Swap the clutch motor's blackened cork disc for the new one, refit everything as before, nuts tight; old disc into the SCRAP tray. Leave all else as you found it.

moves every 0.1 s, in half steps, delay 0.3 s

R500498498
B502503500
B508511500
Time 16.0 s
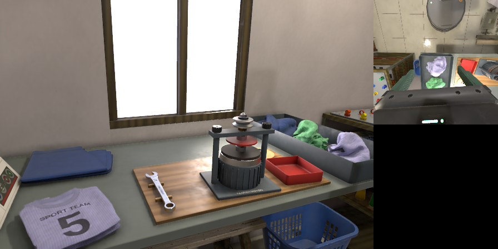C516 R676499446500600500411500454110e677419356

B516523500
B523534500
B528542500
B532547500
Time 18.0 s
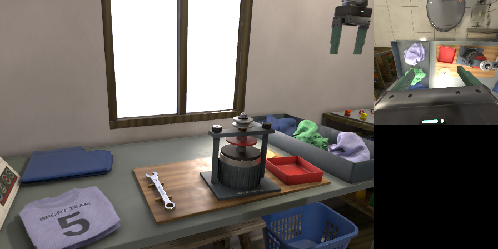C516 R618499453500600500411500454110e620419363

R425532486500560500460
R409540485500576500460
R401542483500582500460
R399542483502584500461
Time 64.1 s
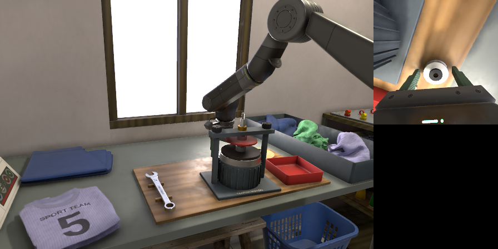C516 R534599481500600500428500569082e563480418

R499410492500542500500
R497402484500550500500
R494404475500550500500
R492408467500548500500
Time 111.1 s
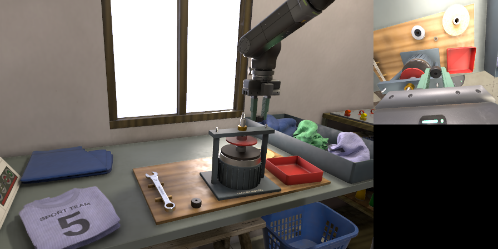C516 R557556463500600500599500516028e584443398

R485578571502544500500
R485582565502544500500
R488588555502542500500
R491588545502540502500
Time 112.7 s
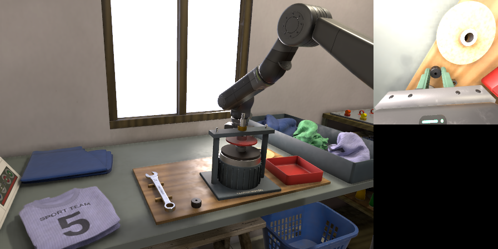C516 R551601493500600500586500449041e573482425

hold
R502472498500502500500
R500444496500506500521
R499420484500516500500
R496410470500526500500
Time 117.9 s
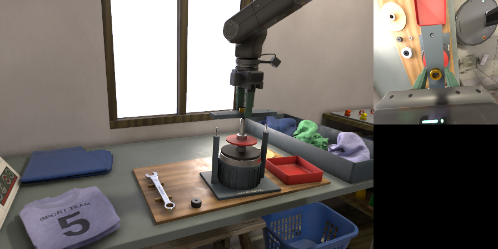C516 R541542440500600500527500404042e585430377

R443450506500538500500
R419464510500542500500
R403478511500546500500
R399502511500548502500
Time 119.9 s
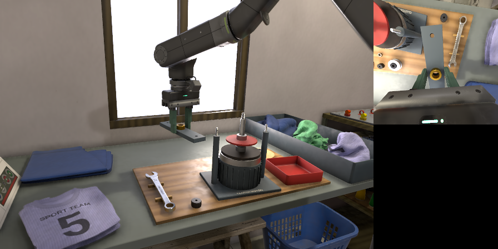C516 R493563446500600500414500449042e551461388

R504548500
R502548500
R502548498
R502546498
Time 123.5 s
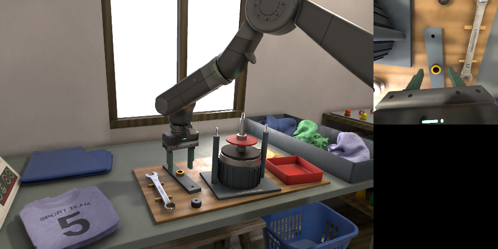C516 R494592446500600500412500453062e543477394

R549410494500508500500
R555412492500508500500
R559416492500508500500
R563422493500508498500
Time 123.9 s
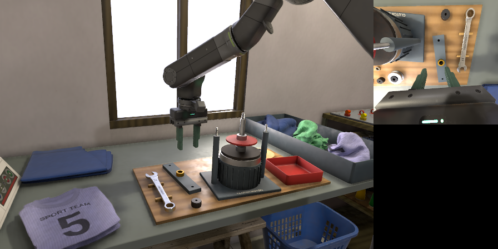C516 R502569445500600500409500458045e555457389

R567424491500508498500
R569426491498510500500
R575430491498512500500
R577436490500512500500
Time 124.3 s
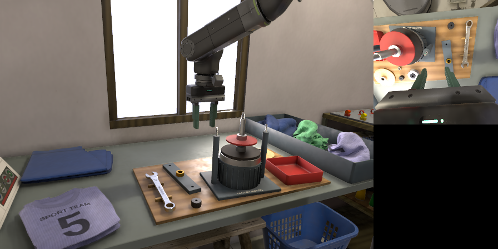C516 R515552443500600501407500464045e567443384

R581448490500512500500
R579462490500512500500
R561494492500510498500
R538528495500506498500
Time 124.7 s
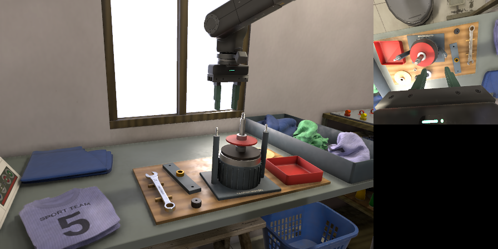C516 R532538441499600500404499472045e581433378

R518566497
R506592498
R500594498
R500578498
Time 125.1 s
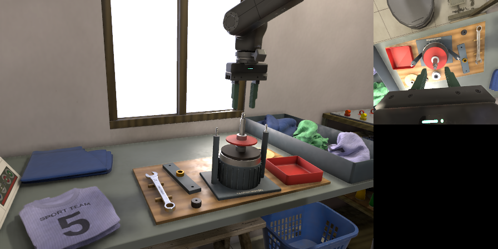C516 R541541440500600500403500477045e586430376

R502552498
R502530498
R502514498
hold
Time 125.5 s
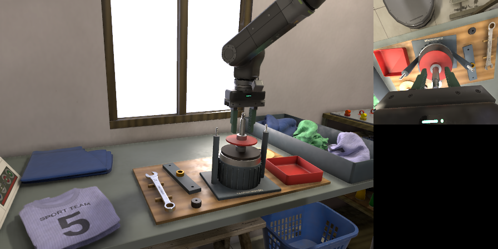C516 R541561440500600500403500477045e577438384

hold
R502498498500500500460
R502498498500500500460
R502498500500500500460
hold
R502498498500500500463
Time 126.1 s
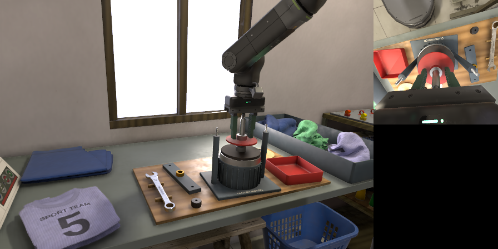C516 R541563440500600500403500477045e577438385

hold
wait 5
R500480500
R500460500
R502446498
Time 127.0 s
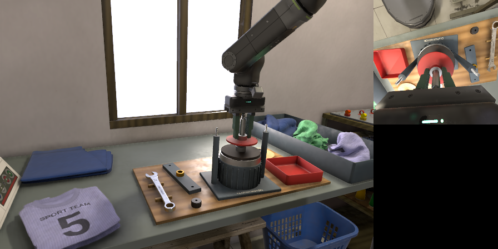C516 R541563440500600500403500477031e577438385

R502440498
R502436500
R502438500
R502438498
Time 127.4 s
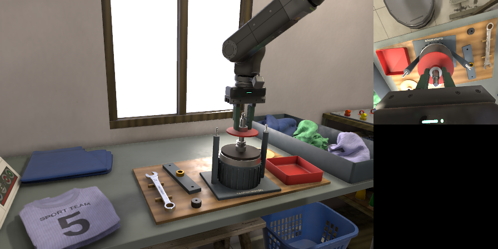C516 R541554440500600500403500477031e579436382

R500438500
R494436506
R485438517500502500500
R470468532
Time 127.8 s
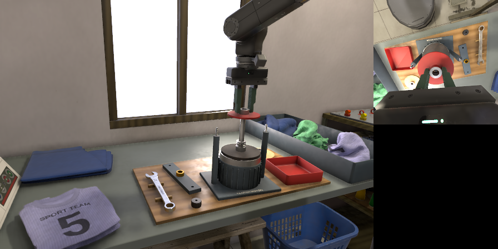C516 R541539440500600500403500477031e586430376

R457506545500502500500
R450540550500504500500
R450560552
R454572549502502502500
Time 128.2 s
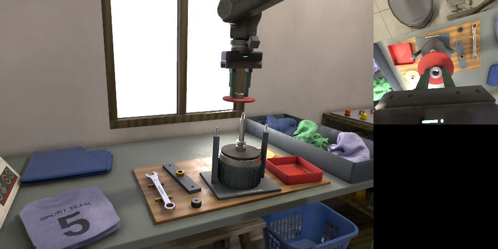C516 R535533447501600500402501479031e583433379

R457578543502504502500
R461582539
R465586538500502502500
R469588534500502502500
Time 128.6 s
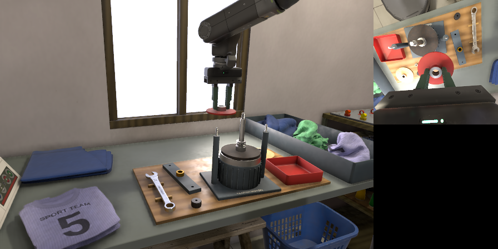C516 R524548458500600500402500481031e571445391

R472590530502502500500
R476592524502502500500
R480594521500504500500
R487596515
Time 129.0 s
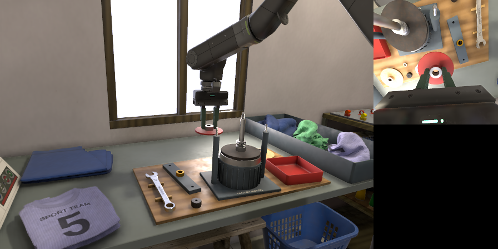C516 R516568466500600500401500483031e561461401

R491594511
R496574506502502502500
R500554500
R502534498
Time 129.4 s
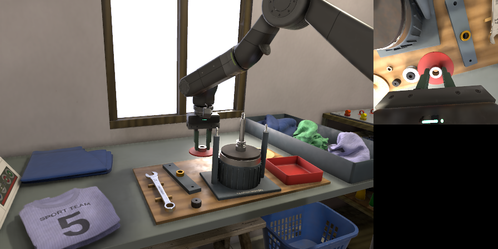C516 R512590469501600500401501485031e554476407

R502520498
R502508500
hold
hold
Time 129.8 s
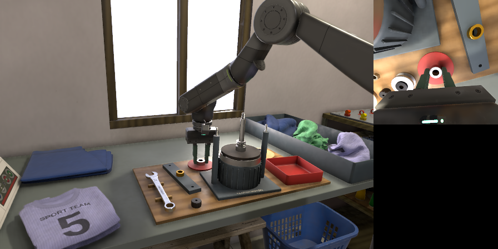C516 R512599470500600500401500486031e552482409

R502498498500500500514
hold
hold
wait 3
R502498500
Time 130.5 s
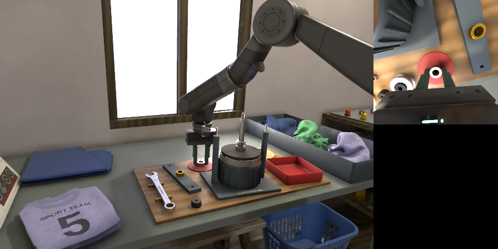C516 R512599470500600500401500486035e552482409

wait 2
R502472498
R504444496496500500500
R515420485490500499500
R526408474484500499500
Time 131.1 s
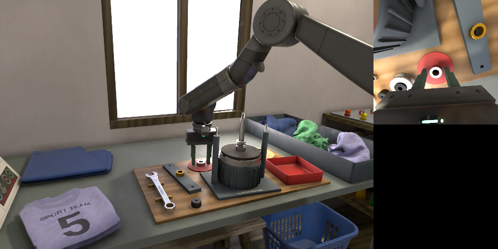C516 R512597470500600500401500486045e553481409

R535404466480498497500
R539406463480498497500
R539408459480500497500
R541408455478500496500
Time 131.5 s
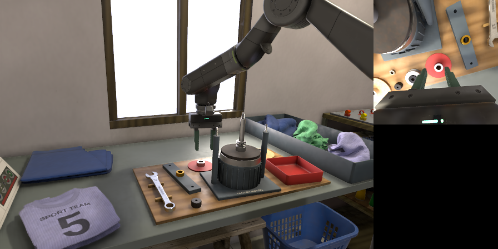C516 R517579465502599490401500485045e558469406

R543410455478498496500
R546412453478498496500
R548414451480500497500
R550418450480500497500
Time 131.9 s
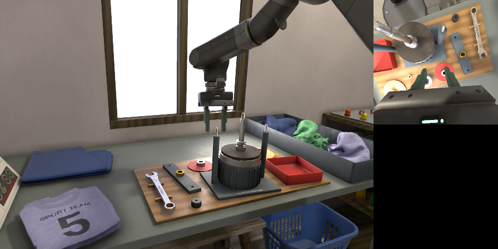C516 R525559456504597475401500484045e567456401

R552426448480498497500
R550440450480498497500
R537476461484498497500
R524514474488500497500
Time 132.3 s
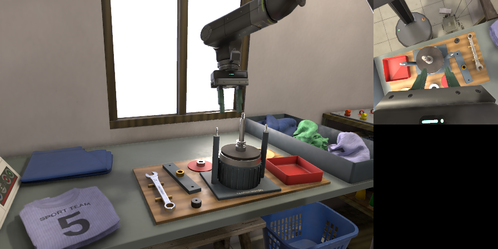C516 R536541445506592462401499484045e575446396

R513554487494500498500
R506584494
R502596498
R500598500
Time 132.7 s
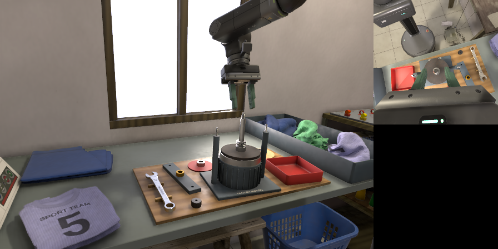C516 R541543439508588454401500483045e577445396

R502586500
R502570498
R502546498
R502526498
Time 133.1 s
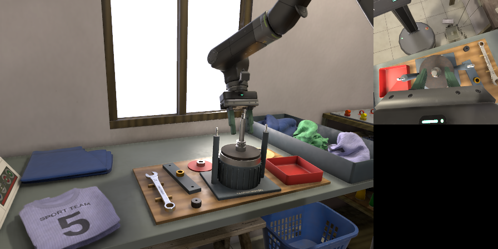C516 R541564439508588454401500483045e571454402

R502510498
hold
hold
R500498500500500500460
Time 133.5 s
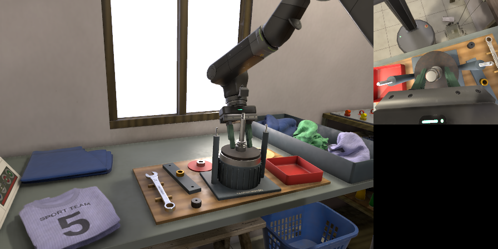C516 R542572439508588454401500483045e569457405

R500498500500500500460
R502498498500500500460
R502498498
hold
R502500500500500500469
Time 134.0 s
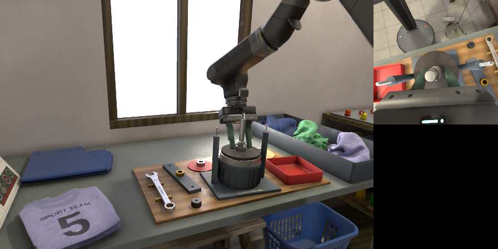C516 R541571439508588454401500483045e569457405

hold
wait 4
R502480498
R502460498
R502446498
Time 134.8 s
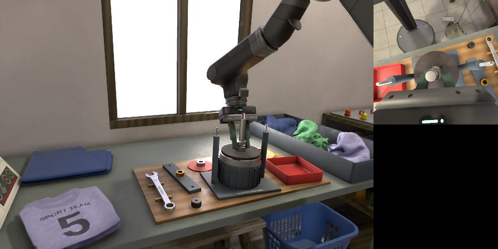C516 R542571439508588454401500483031e569457405

R500444498
R500444500
R502444500
R502444498
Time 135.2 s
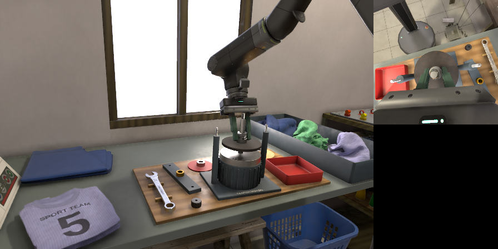C516 R541561439508588454401500483031e572452401

R502444498
R502444498
R502444500
R502444500
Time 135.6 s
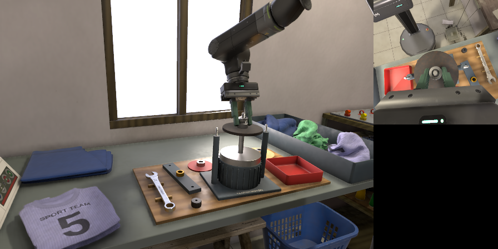C516 R541550439508588454401500483031e575447398

R502446498
R504446498
R510446501500502500500
R526448506500506500500
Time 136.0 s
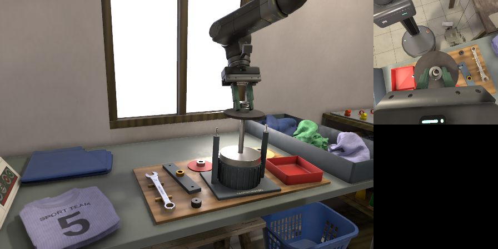C516 R542538439508588454401500483031e578443394

R541452511500508500500
R563466517500512500500
R581484522500518500500
R590510527500520500500
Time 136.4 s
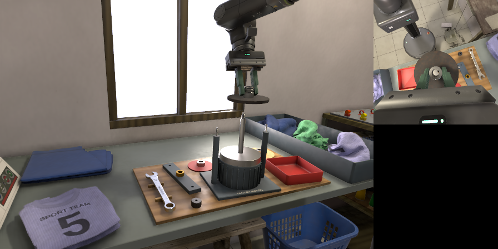C516 R547527441506588454401500487031e583439392

R590530527500520500500
R581542522500518500500
R569548519500516500500
R557550514500514500500
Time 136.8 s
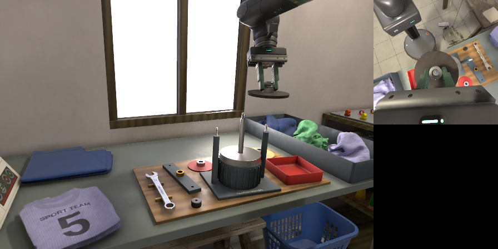C516 R565528446499588453400500501031e593436394

R547550512500512498500
R541548511500510498500
R535550511502510500500
R532550506502508500500
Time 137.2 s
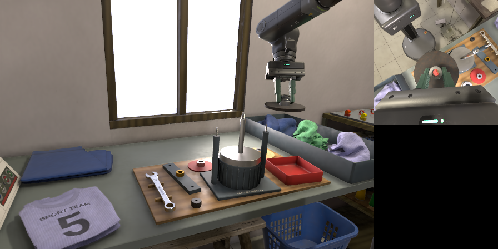C516 R578539450494588453401500512031e598438400

R528548506500506500500
R526550506500506500500
R522550506500506500500
R518550503500504500500
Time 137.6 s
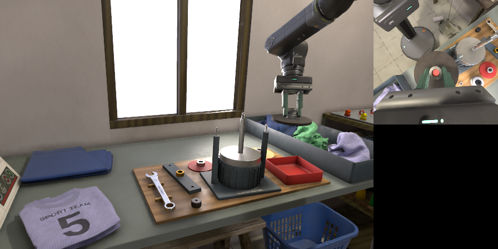C516 R585551452491588454402500519031e600442406

R516550503500504500500
R514550501502504500500
R512548501502504500500
R510548501
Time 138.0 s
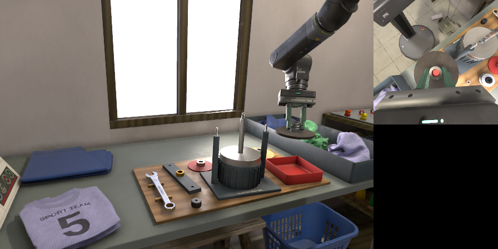C516 R589563454489588454403500522031e601447413

R508550501500502500500
R506550500
R504548498
R502542500
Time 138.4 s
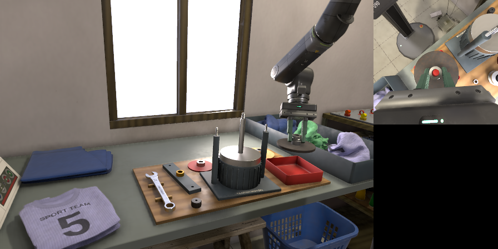C516 R592574454488588455403500524031e601453418

R502536498
R500518498
R500504498500502500500
hold
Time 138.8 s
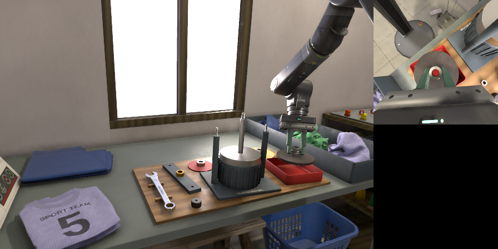C516 R592584455488588455403500525031e600459423

hold
hold
hold
R498498498
hold
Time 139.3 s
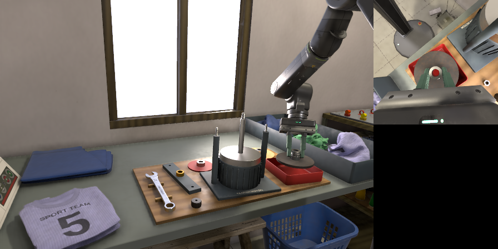C516 R592585455488588455403500526031e600460424

R498498498
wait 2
R502516498
R502534498
R502542498
R500540498
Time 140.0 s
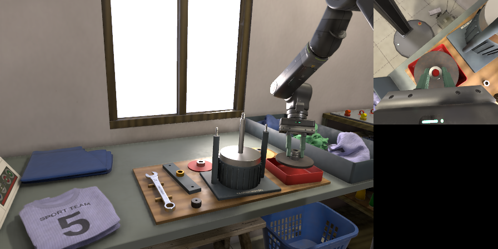C516 R592585455488588455403500525031e600460423

R500534498
R500522498
R500510498
hold
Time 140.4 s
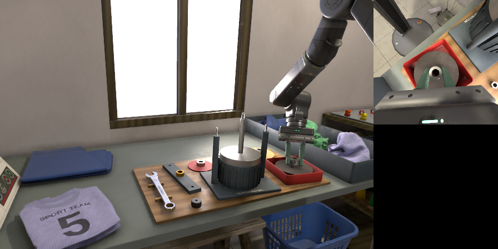C516 R592594455488588454403500525031e599467428

hold
R500498498500500500514
hold
hold
hold
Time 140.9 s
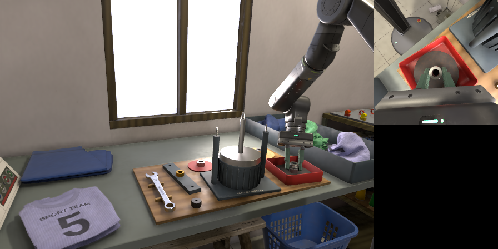C516 R592597455488588454403500525031e598468429

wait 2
R500490498
R500482498
R500482498
R500486498
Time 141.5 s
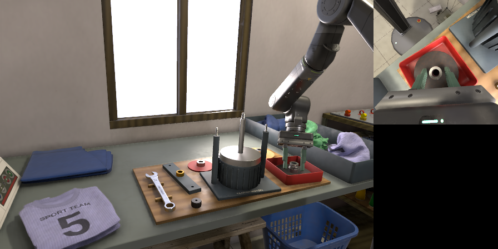C516 R592597455488588454403500525045e598467428

hold
R500496498
R500498498500500500460
R500498498500500500460
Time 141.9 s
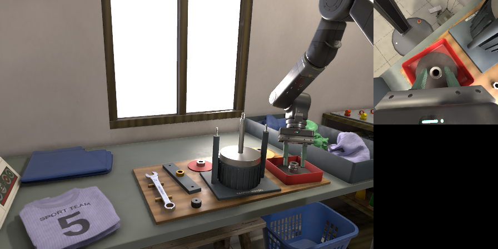C516 R592593455488588455403500525045e599465427

R500498498500500500460
R500498498500500500464
hold
hold
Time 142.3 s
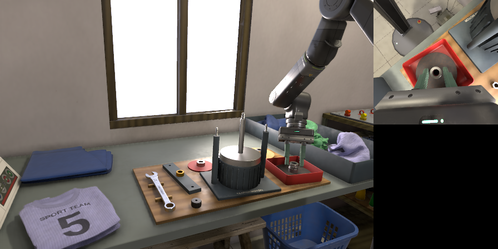C516 R592593455488588454403500525028e599465427

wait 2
R498474498
R498452504502504500500
R490450525502516500500
R478464551500526500500
R468484576498534500500
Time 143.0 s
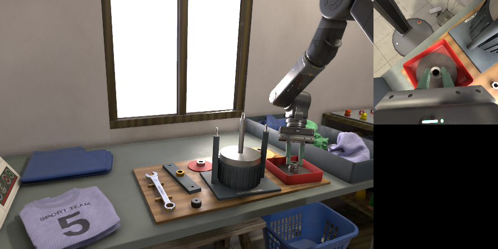C516 R592589455488588455403500526028e600462425

R463502592500542500500
R461512597500544500500
R459518597502544502500
R459522597502544502500
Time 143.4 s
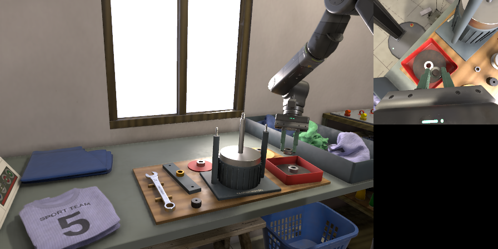C516 R587584468479588458411501546028e601466428

R461524593502542500500
R468522574502534500500
R478516553502524500500
R490508527502514500500
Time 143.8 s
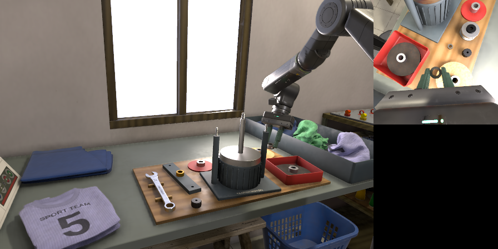C516 R578588490466588467431501572028e601480436

hold
R500498498
hold
hold
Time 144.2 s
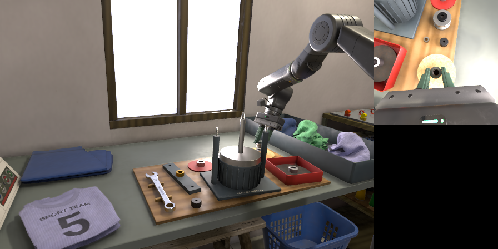C516 R574591500462588473443500582028e600485438

R500506496
R502512496
R502514496
R500510498
